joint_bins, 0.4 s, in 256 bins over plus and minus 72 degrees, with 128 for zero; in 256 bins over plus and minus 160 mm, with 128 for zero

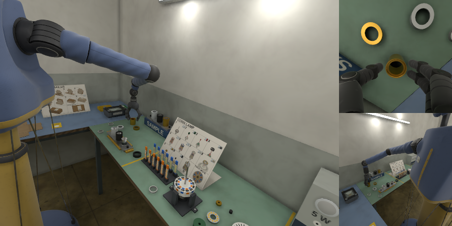R joints 58 62 -79 85 -71 -14 38, 704 -570 60, 0 -1 -100, 32 95 -1, 63, tips 0 -43 176, 15 42 178, -15 42 178. Torso joints 888. Base. Camera -833 -720 730, 93 -12 -36, -9 -99 10

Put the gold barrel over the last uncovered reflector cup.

128 128 128 128 128 128 128 87 128 133 128 128 123 128 128 123 128 128 128 128 128
